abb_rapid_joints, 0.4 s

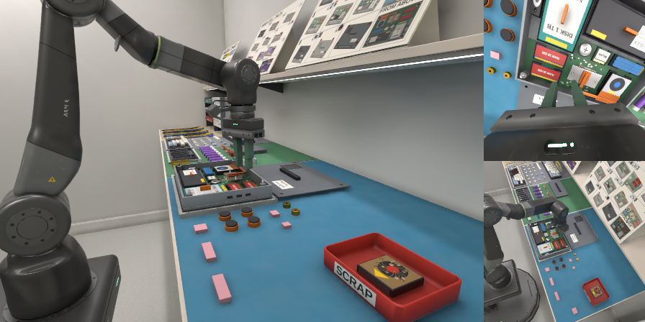R joints -18 24 83 0 74 -9, 517 76 76, 0 0 -100, -45 90 0, 27. Torso joints 257. Base. Camera 322 -582 256, 27 93 -24, 96 -29 -3
MoveAbsJ [-17.5,23.6,82.7,0.0,73.6,-8.9], vmax, fine, tool0;
g_MoveTo 27.2;
Set_torso [256.5];
Set_base [0.0,0.0,0.0];

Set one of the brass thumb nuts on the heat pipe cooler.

MoveAbsJ [-4.8,27.4,75.1,0.2,77.6,-47.4], vmax, fine, tool0;
Set_base [-0.1,0.0,0.0];
